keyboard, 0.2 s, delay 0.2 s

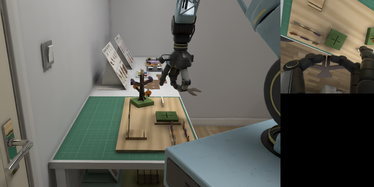R 169 356 1109, -2 100 1, -36 -1 93, 17, tips 0 -23 158, 30 106 171, 0 17 160, -30 106 171. Camera 538, 0 32 95, 100 0 0

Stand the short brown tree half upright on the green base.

> a1 r2 w7 e7 j4 x15
